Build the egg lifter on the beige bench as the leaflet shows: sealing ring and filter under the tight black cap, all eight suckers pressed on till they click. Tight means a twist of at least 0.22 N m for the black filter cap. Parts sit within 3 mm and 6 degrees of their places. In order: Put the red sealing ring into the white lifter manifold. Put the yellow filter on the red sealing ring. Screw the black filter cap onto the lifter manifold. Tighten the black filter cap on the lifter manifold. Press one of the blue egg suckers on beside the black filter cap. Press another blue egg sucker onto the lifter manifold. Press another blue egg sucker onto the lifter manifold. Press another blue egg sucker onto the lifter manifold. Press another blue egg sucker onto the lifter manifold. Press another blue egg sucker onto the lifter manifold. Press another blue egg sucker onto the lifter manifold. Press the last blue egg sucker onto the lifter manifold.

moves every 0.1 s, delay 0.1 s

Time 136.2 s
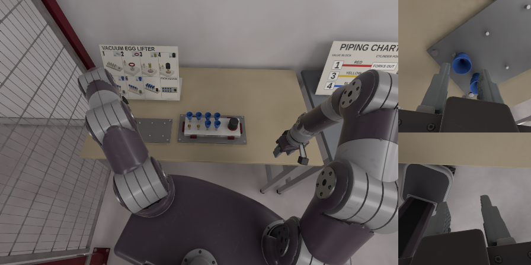C561 R586680327500600500598500520044e576559299 L400700388500600499568500427040e427598343

hold
hold
hold
L500500499
L501509498
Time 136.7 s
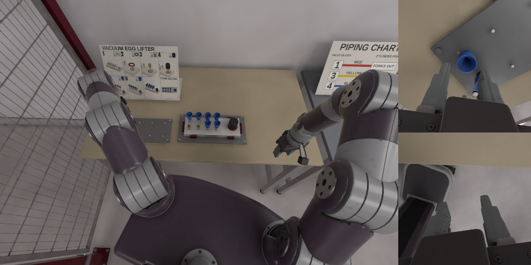C561 R586680327500600500598500520044e576559300 L399701388499600500568500427040e426598343

L502517497
L502519497
L501515499
L500513499
L500511498
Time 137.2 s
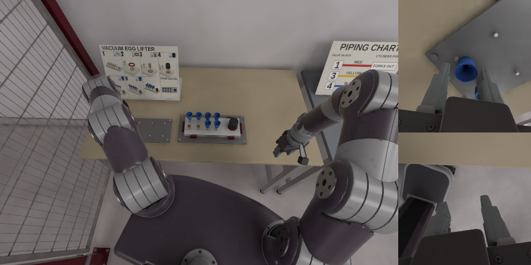C561 R586680327500600500598500520044e576559299 L399709388500600499568500427040e426606343

L500506498
L501501499
L501499499
hold
hold
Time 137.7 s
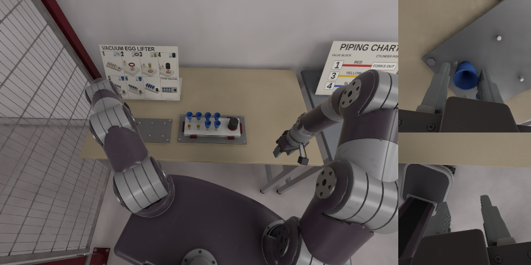C561 R586680327500600500598500520044e576559300 L399712388499600500568500427040e426608343

hold
hold
L501498499
hold
hold
hold
L501498498500500500487
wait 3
L500499499
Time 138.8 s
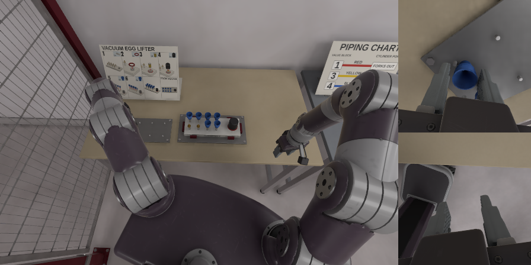C561 R586680327500600500598500520044e576559300 L399712388499600499569500427031e426608343

hold
hold
hold
L501494499
L501483499
L509472498
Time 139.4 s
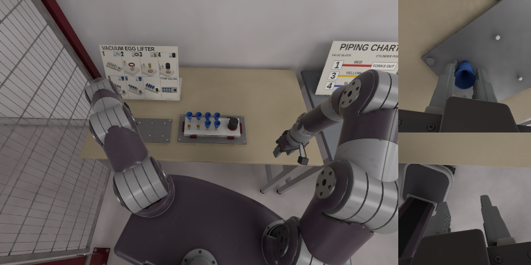C561 R586680327500600500598500520044e576559300 L399711388499600499569500427028e426607343

L524465496
L538469494
L548480493
L553490493
L554493494
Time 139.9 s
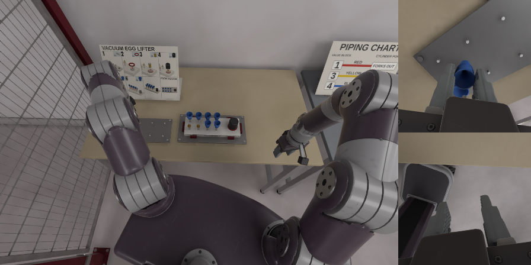C561 R586680327500600500598500520044e575559300 L416697386499600500569501427028e437586344

L554493493
L554493493
L554493492
L555493492
L555493493
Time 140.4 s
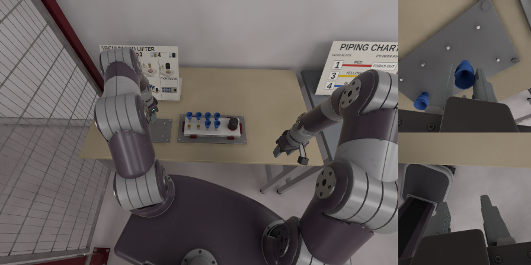C561 R586680327500600500598500520044e575559300 L444694383499600500569501427028e454578345

L555494493
L555494493
L554493493
L555493492
L554494493
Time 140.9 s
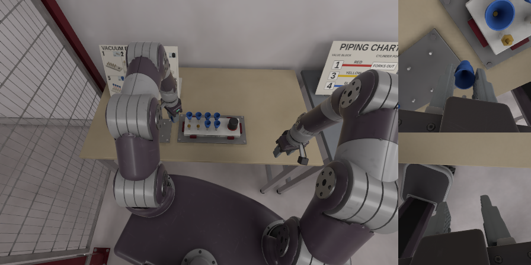C561 R586680327500600500598500520044e575559300 L472691380499600500568501427028e472574343

L550495493
L544495494
L533496495
L524497497
L515498498
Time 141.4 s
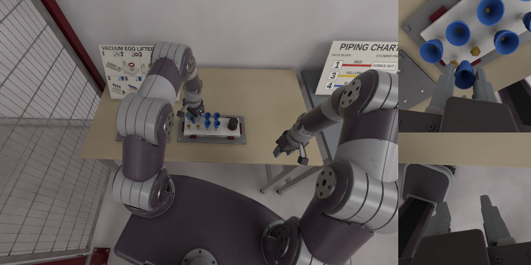C561 R586680327500600500598500520044e575559300 L494689378499600500569500427028e485574340

hold
hold
hold
hold
hold
